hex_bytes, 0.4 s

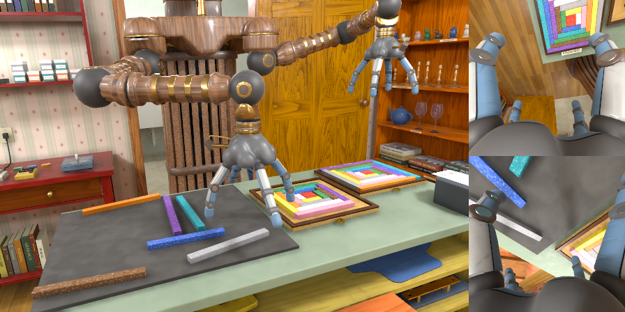R 27 342 761, 0 100 -1, 94 0 33, 195, tips 0 -108 179, 146 0 158, 0 108 179, -144 0 159. L 533 121 1233, 0 100 0, -59 0 -81, 195, tips 0 110 179, 110 0 179, 0 -110 179, -110 0 179. Camera 418, -1 27 96, 100 4 0

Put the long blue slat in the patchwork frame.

80C3A284D7F181881D0078008008008008008008008008007F48007F6800801800800800800000800800800800800800800800800800800800
